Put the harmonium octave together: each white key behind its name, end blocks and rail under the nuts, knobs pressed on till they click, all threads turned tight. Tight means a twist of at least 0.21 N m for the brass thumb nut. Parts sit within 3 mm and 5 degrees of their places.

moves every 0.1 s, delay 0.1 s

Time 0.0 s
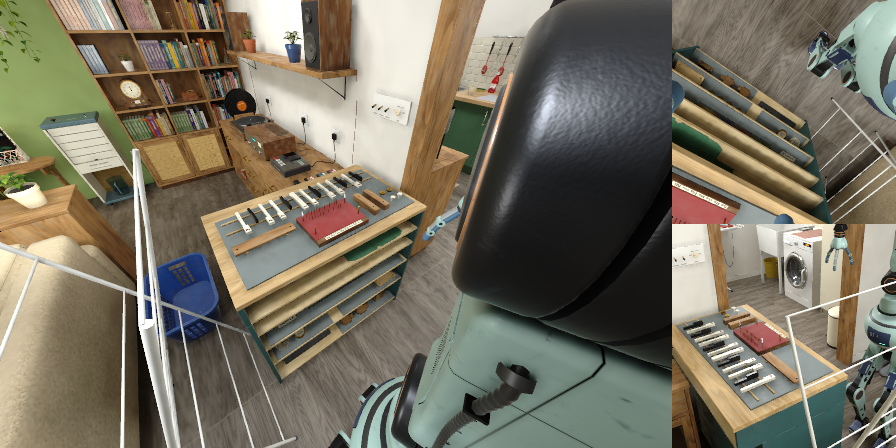C541 R573588339501600500425501434142t500418647i571541647m429541647e526508267 E459541

hold
B501499500
B503496499
B506491498
B509486497
B512482496
B515479495
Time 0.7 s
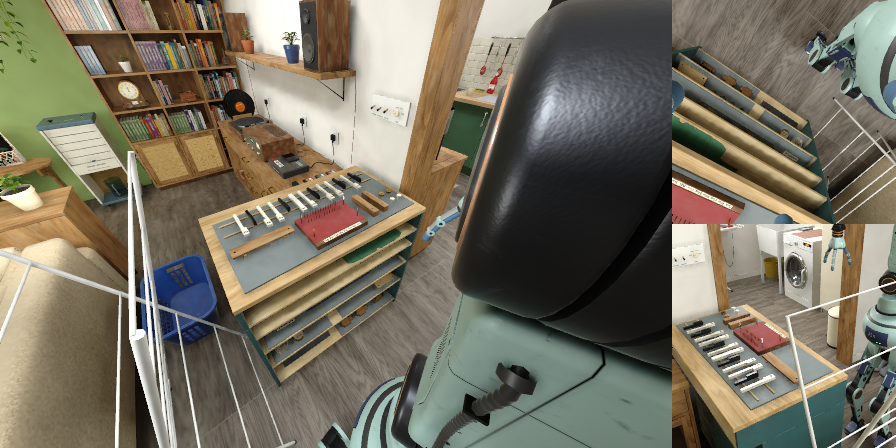C541 R573588339501600500425501434142t500418647i571541647m429541647e526508267 E459541

B517475495
B519471494
B521469493
B523467492
B524465492
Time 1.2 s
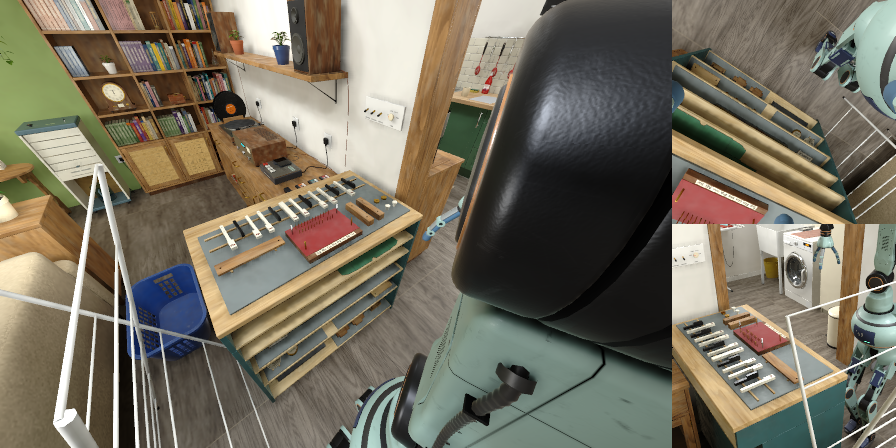C541 R573588339501600500425501434142t500418647i571541647m429541647e526508269 E459541

B524464492
B524463492
B525463492
B525463492
B525464492
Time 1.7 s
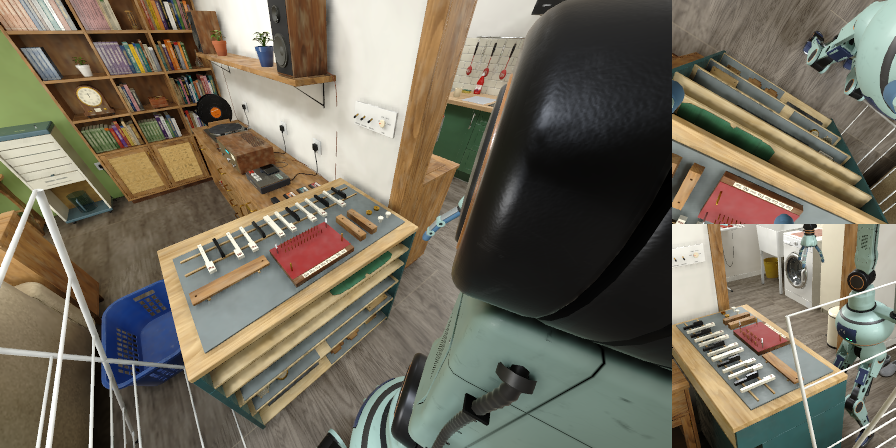C541 R573588339501600500425501434142t500418647i571541647m429541647e525508267 E459541

B524465493
B522467493
B520469493
B519472494
B517476495
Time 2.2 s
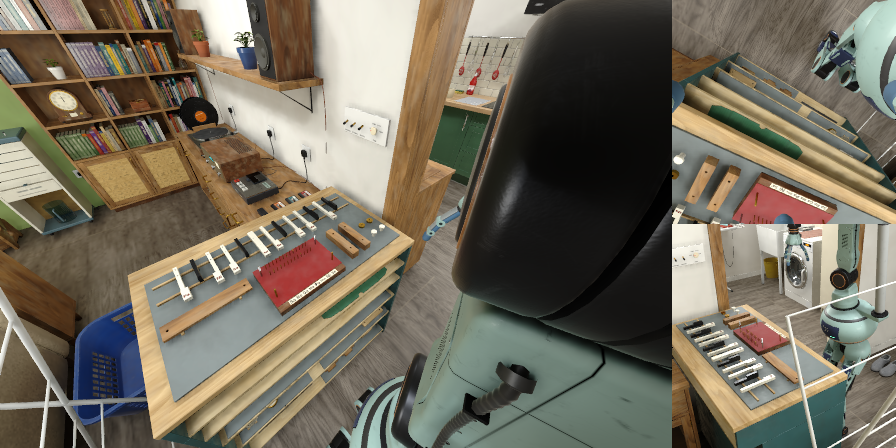C541 R573588339501600500425501434142t500418647i571541647m429541647e526508269 E459541

B514479495
B511483496
B508488497
B506492498
hold
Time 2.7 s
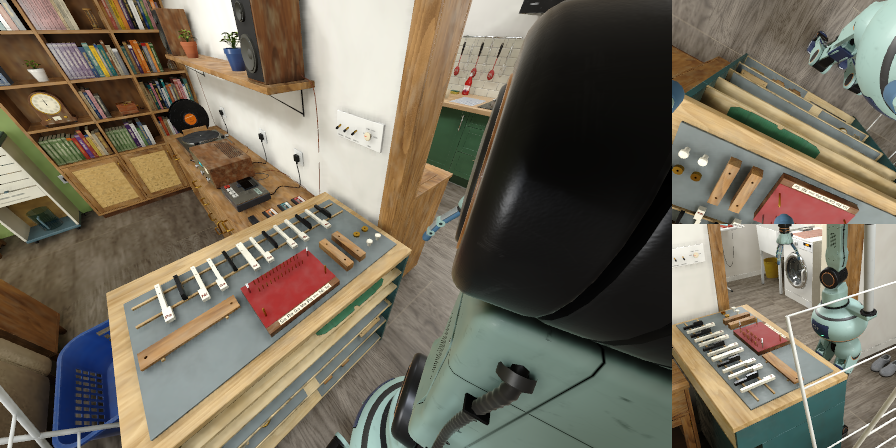C541 R573588339501600500425500434142t500418647i571541647m429541647e525508266 E459541

hold
hold
hold
hold
hold
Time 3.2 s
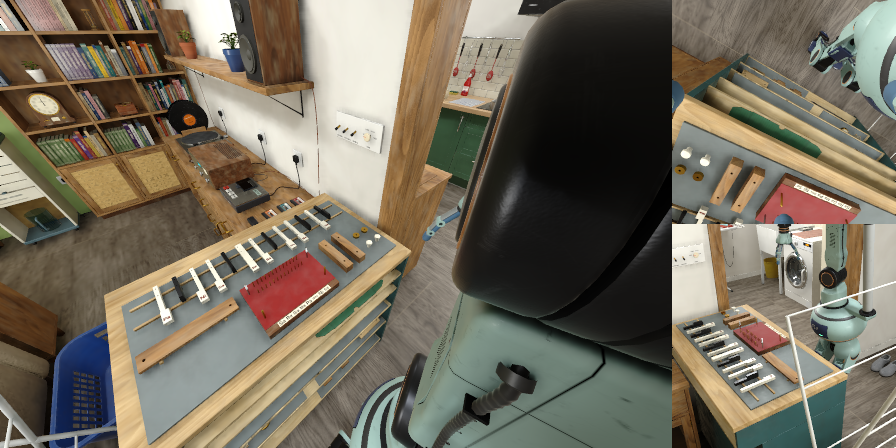C541 R573588339501600500425501434142t500418647i571541647m429541647e525508267 E459541

R500496500e500496500
R499489500e501488499
R499483502e502481499
R499483502500500500500e503479499
R500490500e502486500
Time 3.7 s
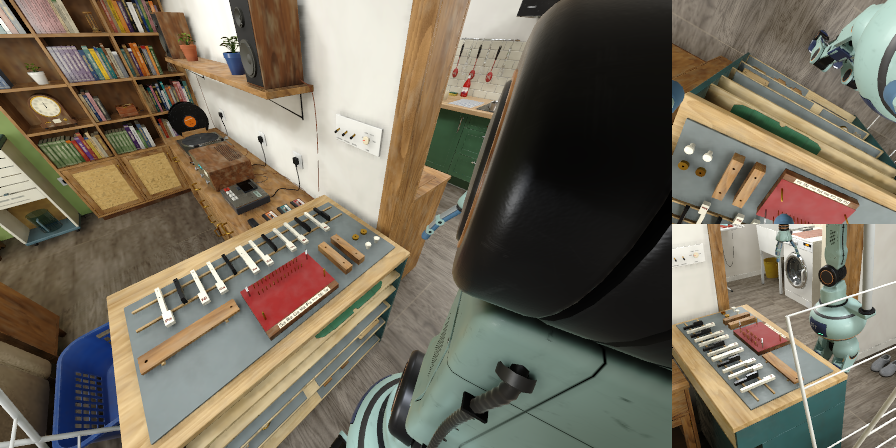C541 R572587339500600501425501434142t500418647i571541647m429541647e525508267 E459541

hold
hold
hold
hold
R499500501
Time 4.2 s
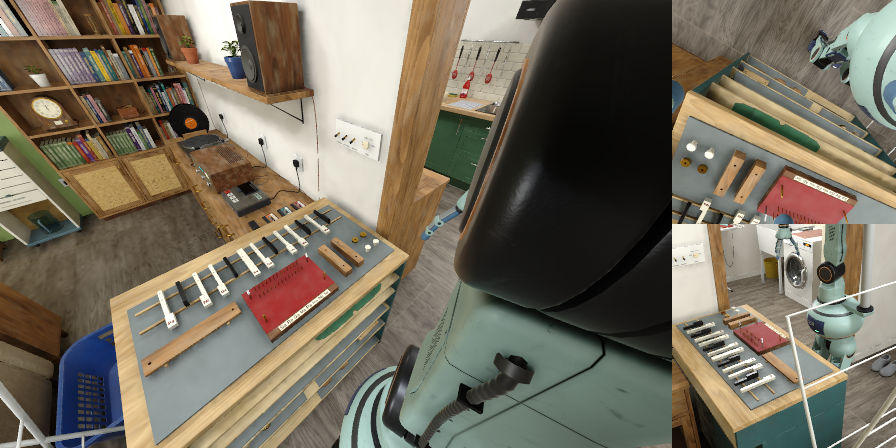C541 R572588339500600500425501434142t500418647i571541647m429541647e526507267 E459541

E506502
E526507
E556515
E582522
E591525
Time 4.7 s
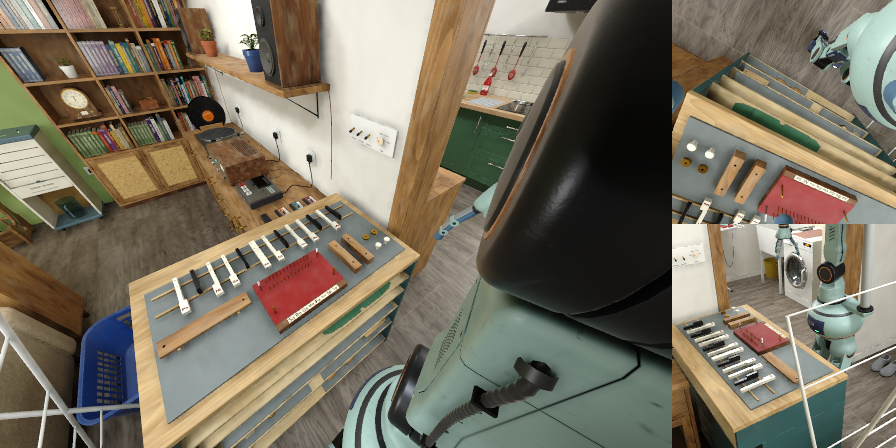C542 R582587332500600500419501441142t500418647i571541647m429541647e529507265 E464543

E579521
E551514
hold
hold
hold
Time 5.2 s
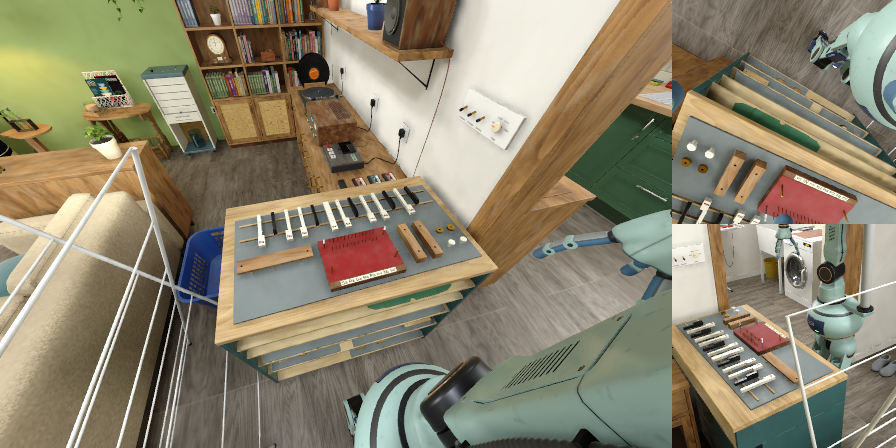C548 R613585297501600500403501474142t500418647i571541647m429541647e539505253 E485549

hold
hold
hold
R491505510500504500500t500507500i494497500m506497500
R482510521499510500500t500512500i490494500m510494500
R474514530499515500500t500511500i490494500m510494500
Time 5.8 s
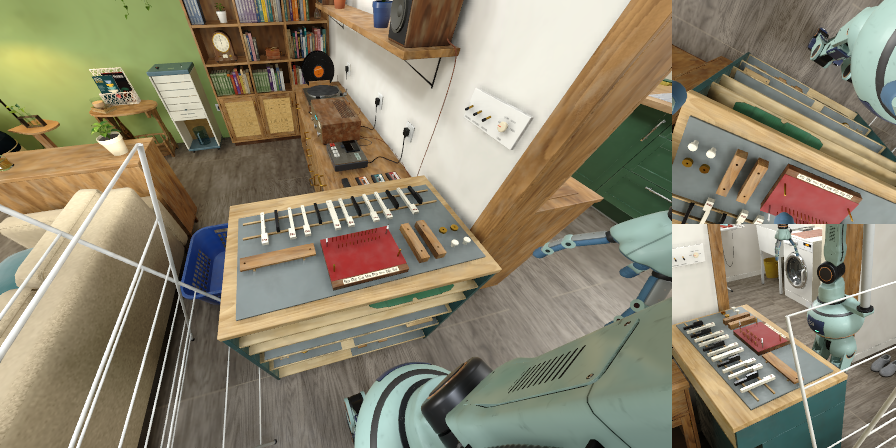C548 R611587299501600500402501480139t500422647i567539647m433539647e539505253 E486549

R470516534500520500500t500509499i491495499m509495499
R468517536501524500500t500506500i491495500m509495500
R468517537501526500500t500505500i490495500m510495500
R468518537501528500500t500505500i490494500m510494500
R468518538501530501500t500507500i490494500m510494500
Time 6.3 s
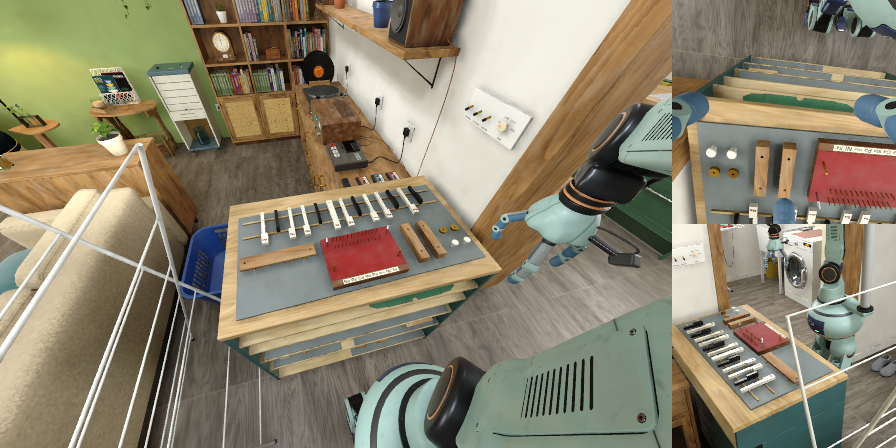C548 R594596319502600499402502522107t500436647i552530647m448530647e543505253 E486549

R468518537501532501500t500508500i490494500m510494500
R468518537500534500500t500508500i490494500m510494500
R468517537500535500500t500508500i490494500m510494500
R468517538501536500500t500508500i490494500m510494500
R468518538501537501500t500509500i489494500m511494500
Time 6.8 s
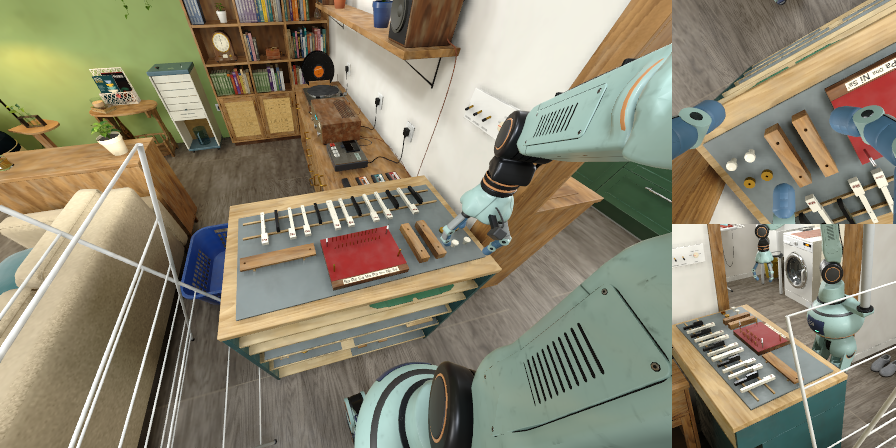C548 R576606339501600498434502575076t500448647i537521647m463521647e550505264 E486549

R468518537501537501500t500511500i489494500m511494500
R468518538501538500500t500512500i489494500m511494500
R468517538501537500500t500512500i490494500m510494500
R468518538501537500500t500512500i495497500m505497500
R469517538501537500500t500513500i496498500m504498500
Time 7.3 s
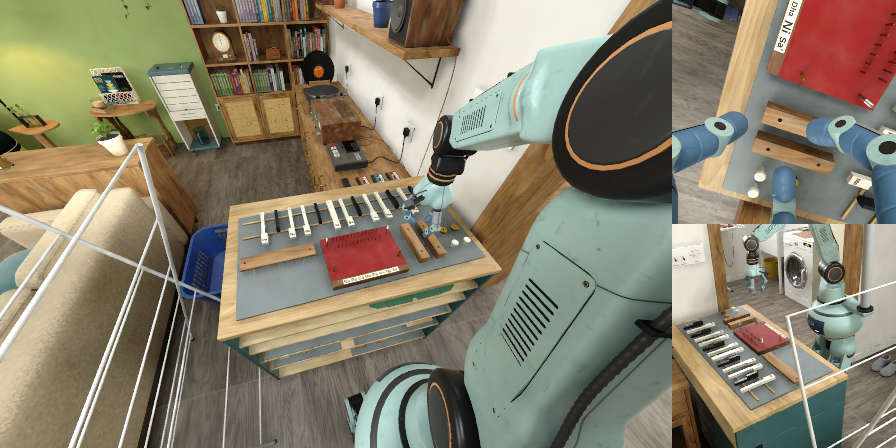C548 R558616359501600498498502600041t500465647i522513647m478513647e551510282 E486549

R468517538501536500500t500504500i498498499m503498499
R468518538501535500500t500511496i483490492m517490492
R468518539501535500500t500505500i499500500m501500500
R468518538501533500500t500513495i486492493m513492493
R469518538501531500500t500500501i508504503m492504503
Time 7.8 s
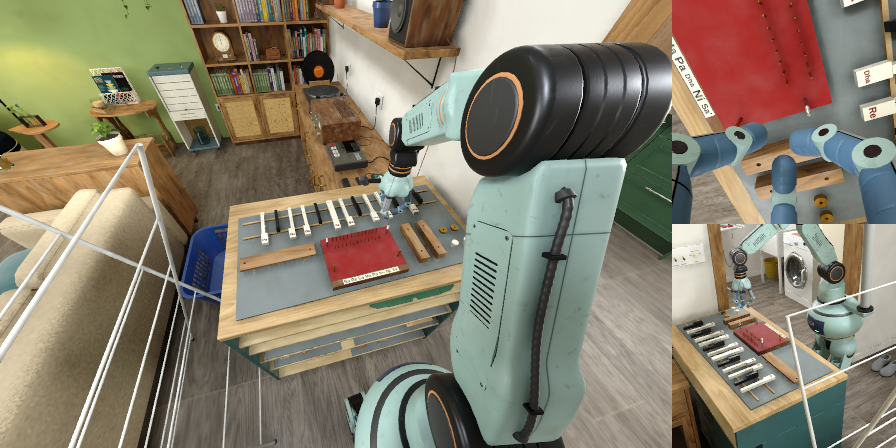C548 R540625380501600498561501580018t500479645i513508644m487507644e546520302 E486549

R469518538501529500500t500498502
R468518539501527500500t500495503
R468518539502524500500
R469518538501522500500
R469520537501519500500
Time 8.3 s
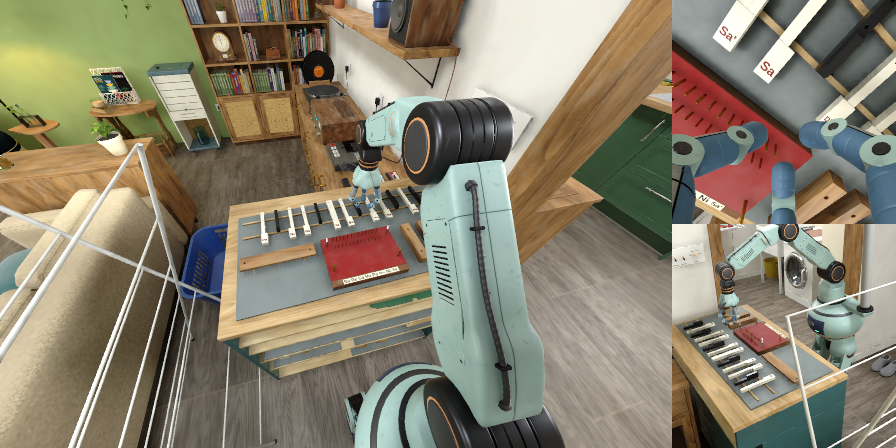C548 R522635400501600499592500540027t500478647i519510646m481510646e538536320 E486549

R473528533501511501500
R479536526501504501500
R488537516
R496530507
R500517502
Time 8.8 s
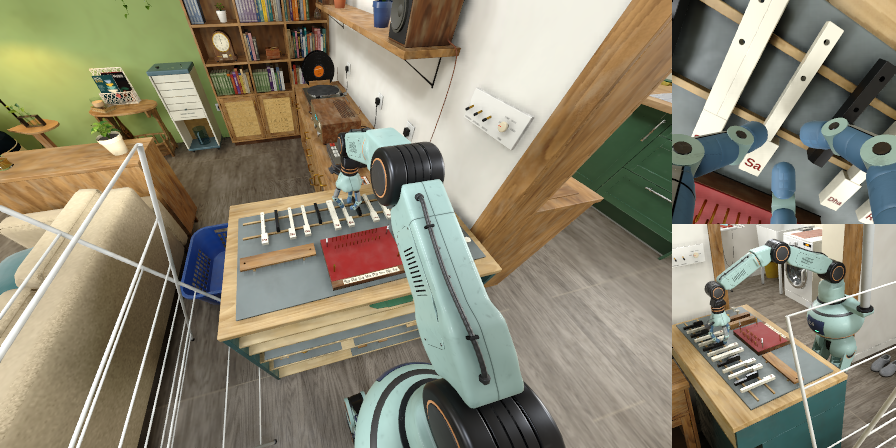C548 R511652413500600499596500527028t500478647i519511646m481511646e531558334 E486549

R501506500
hold
hold
R499508501501501499500
R497516502
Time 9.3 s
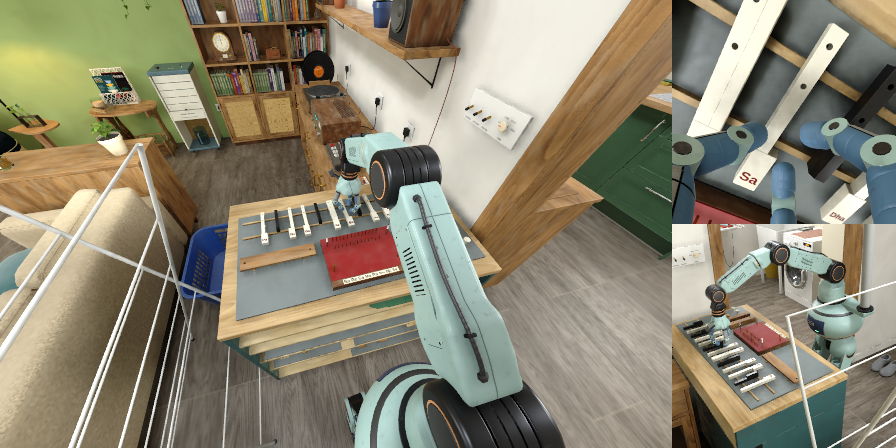C548 R511655413500600500596500527028t500478647i519511646m481511646e530560335 E486549

R497516502501501499500
R499511501
R500506500
hold
hold
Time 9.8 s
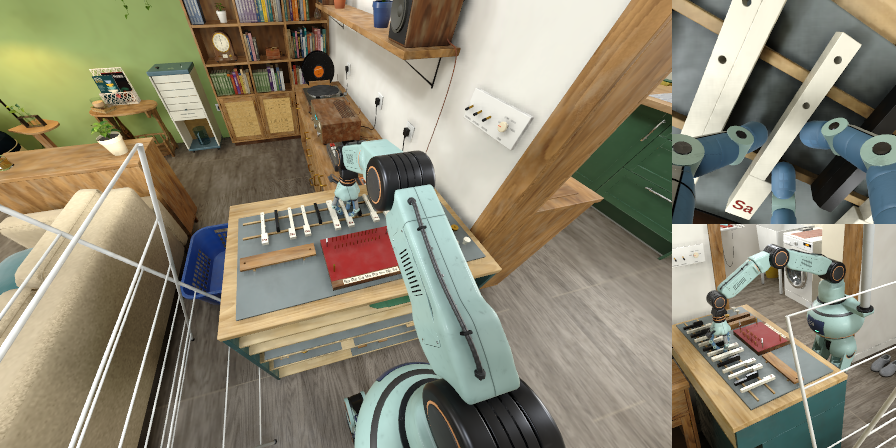C548 R510661414501600501597499525028t500478647i519511646m481511646e529564336 E486549

hold
Rt500505500i496498500m504498500
hold
Rt500505500i496498500
Ri496498500m504498500
Rt500500499i496498500m500500501
Ri496497500m499500500
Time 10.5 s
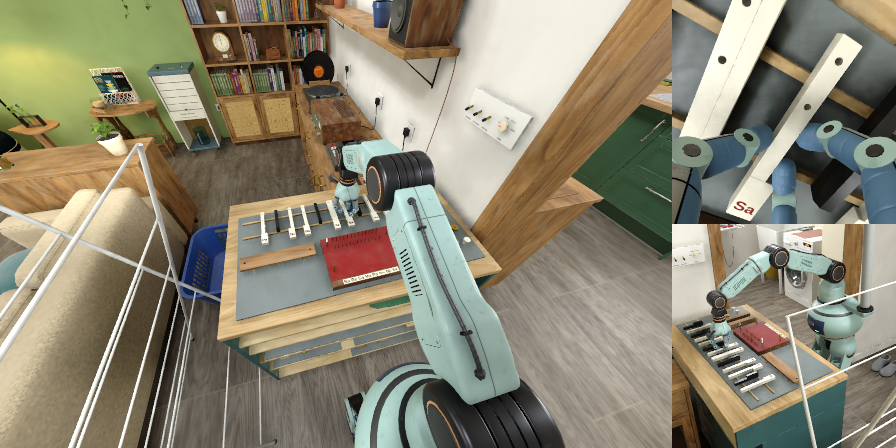C548 R510661414501600501597499525020t500482647i516509647m485509647e529564336 E486549

Ri495497500
Rt500504499i497498498m504497498
Rt500507498i496497497m507496497
Rt500506498i498497497
Rm504497498
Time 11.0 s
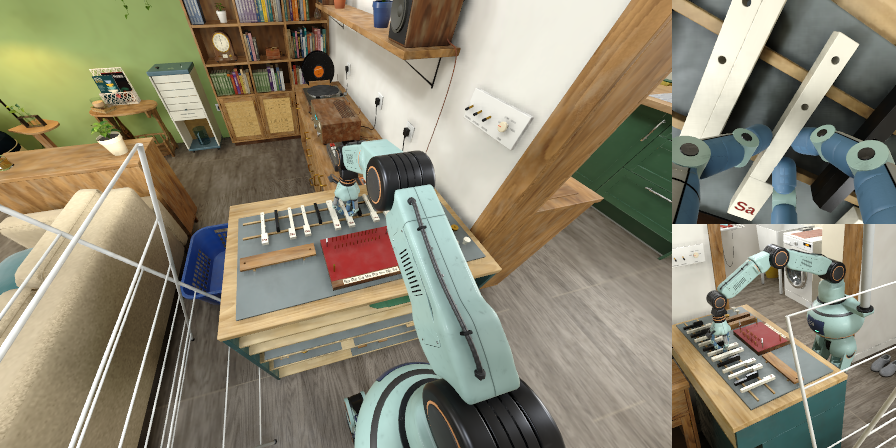C548 R510661414501600501597499525016t500482646i511508646m487508646e529564336 E486549

Ri498496498m501497499
hold
Rm500496499
hold
R500492500
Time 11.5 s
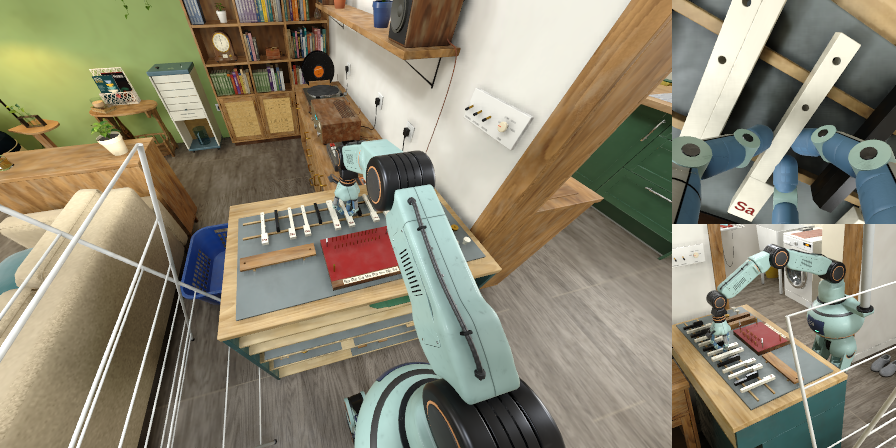C548 R510661414501600501597499525014t500483646i511508646m488508645e529564336 E486549

R500477500i499495499
R499464494i497497498m504497498
R497457484
R495463471499500501500
R494479456
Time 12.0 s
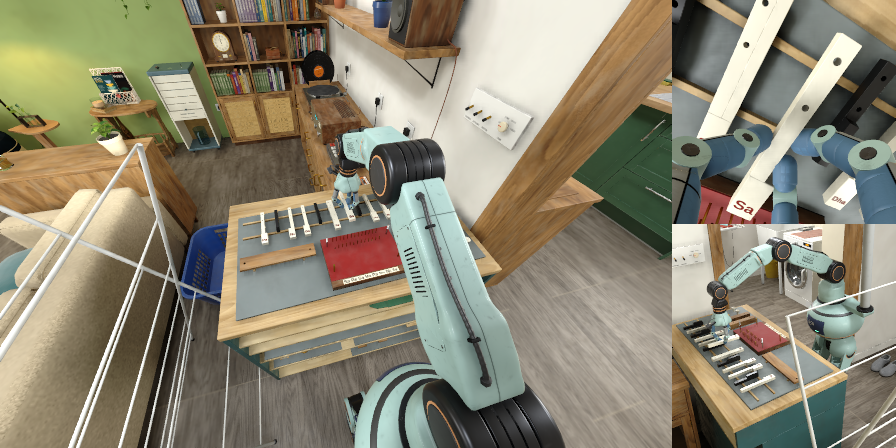C548 R510647411501600501597499525014t500483646i511508645m489508645e530554331 E486549

R493493448498501502500
R492498445i498497499m501497499
R492500445498501501500
R493500445498501501500
R492501445498500501500
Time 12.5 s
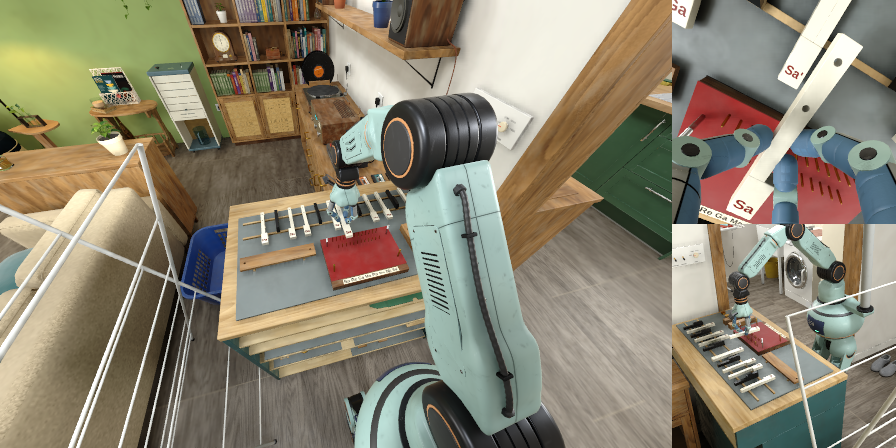C548 R506642384498600499597502524014t500483646i510508645m489508645e530532315 E486549

R492502446498500501500
R494509456m502497499
R497520474
R499522490
R500512498
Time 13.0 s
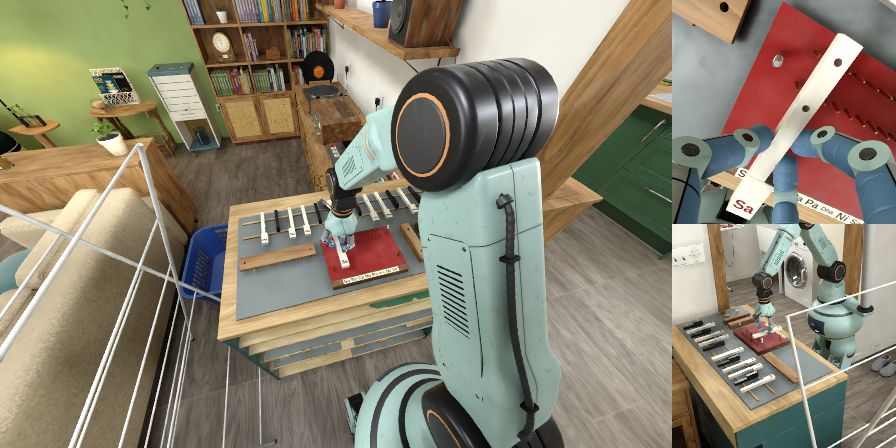C548 R502646359497600498597503524014t500483646i510508645m489508645e529523304 E486549

hold
hold
R499501501499499501500
R499502503498498502500
R500505502499498502500
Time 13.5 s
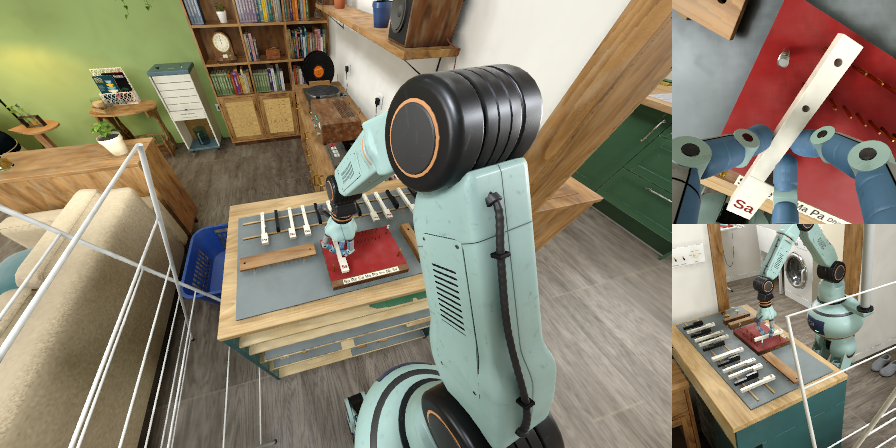C548 R502650359497600497597504524014t500483646i510508645m489508645e528524305 E486549

R501508500501499501500
R500508499502500500500
R500507499502500500500
R500507500
R500507500501500501500
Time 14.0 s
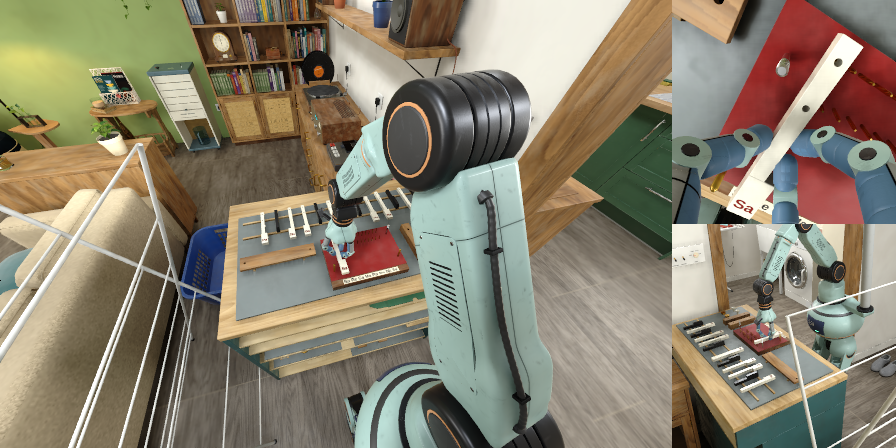C548 R502653359495600497596506526014t500483646i510508645m489508645e528526307 E486549

hold
hold
hold
Rt500502499i499498499m501498499
Rt500501500i499500500m500500501
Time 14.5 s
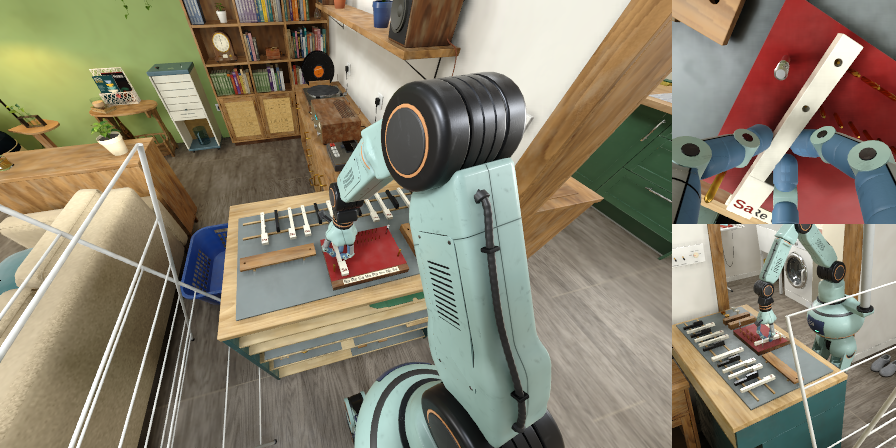C548 R502655359494600499596506526014t500483646i510508645m489508645e528526307 E486549

Rt500498500i502501500m498501500
Rt500498500i503501500m497501500
hold
Rm499501500
R500493500i503501501m498501501
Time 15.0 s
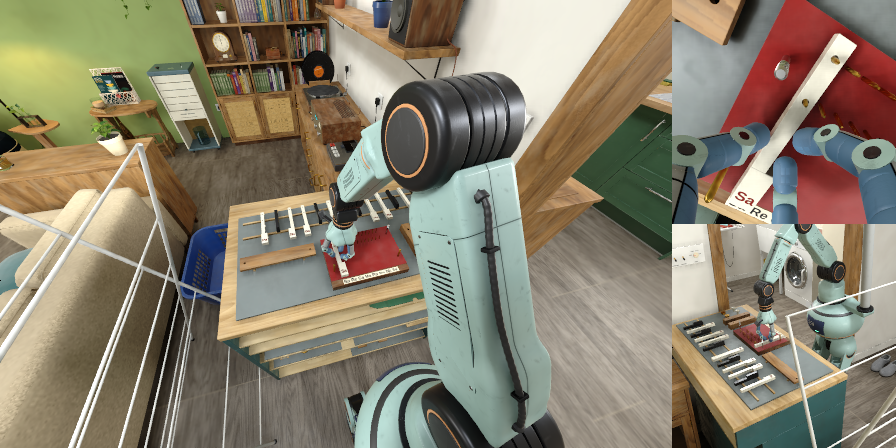C548 R502655359494600499596506526019t500480647i513509645m486509646e528526307 E486549

R500480500i503501501m497501501
R504470505i503501501
R510466514i503501501
R518474525500500499500
R525489535m499500500
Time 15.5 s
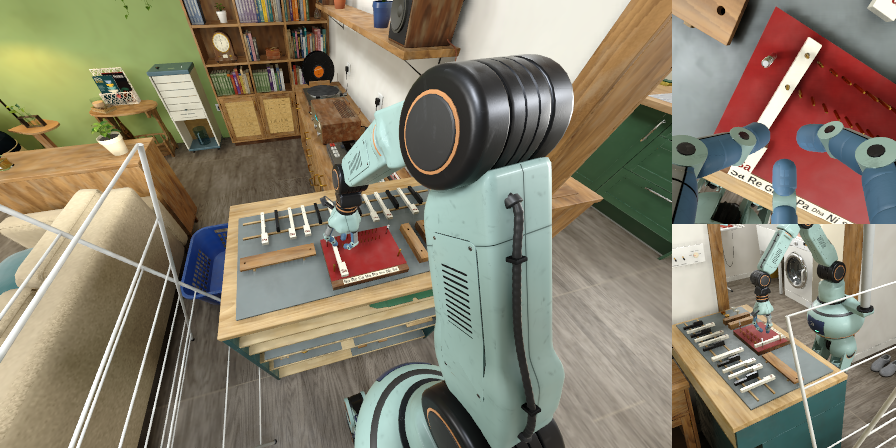C548 R505642363494600499596506526023t500480647i516510647m484510646e531522303 E486549

R528498541500500499500i501500500
R529500542
R529500541501500498500
R529500541
R529501542501500498500
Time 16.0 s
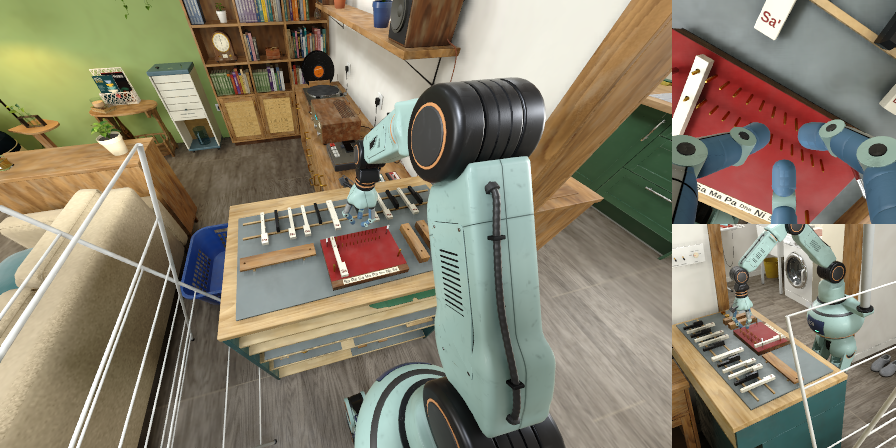C548 R521640385496600499596504526024t500480647i517510647m483510647e537529313 E486549

R529501542
R529500542501500498500
R529500541
R529501541502500499500
R529501541502500499500
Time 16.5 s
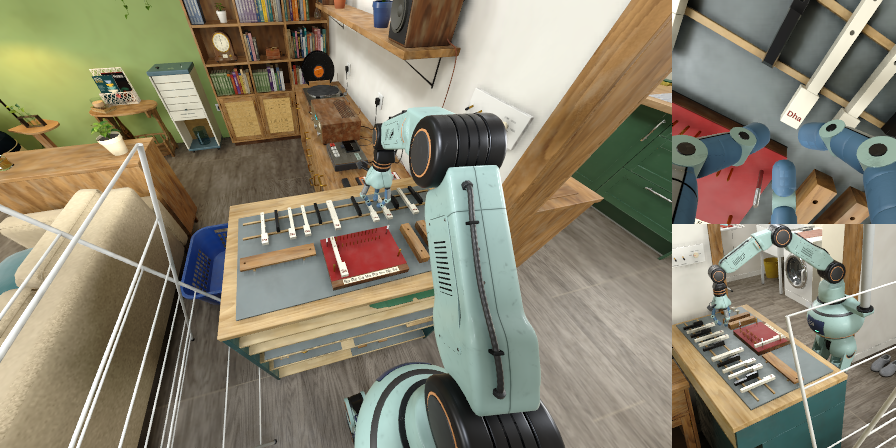C548 R537640408499600500597501526024t500480647i517510647m483510647e543543327 E486549

R527507539
R524519535501500499500
R517527525
R509529512
R502522504
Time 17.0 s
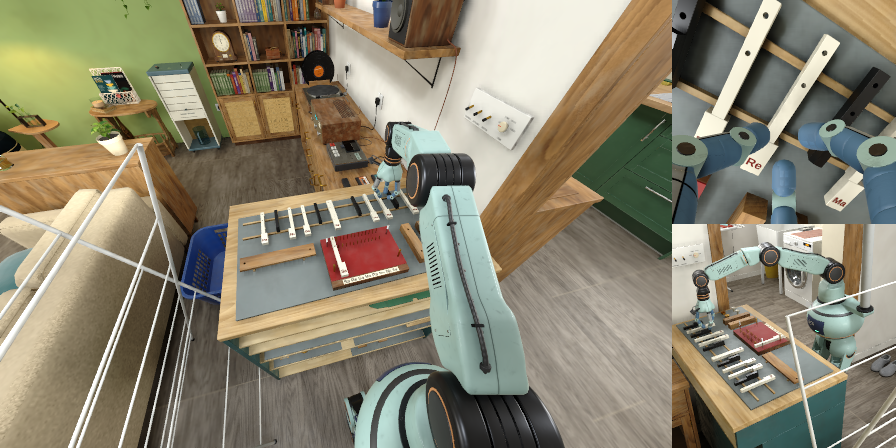C548 R549649425500600500597500526024t500480647i517510647m483510647e549566339 E486549

R500510501
hold
hold
R500510500t500498500i502501500m498501500
R500519500
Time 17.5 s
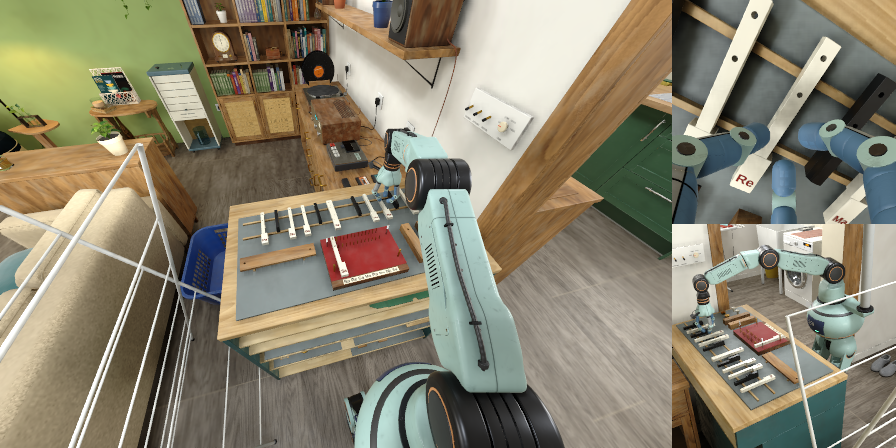C548 R550654426500600501597499526024t500480647i517510647m483510647e550569341 E486549

R500519500
R500512500
R500507500
hold
hold
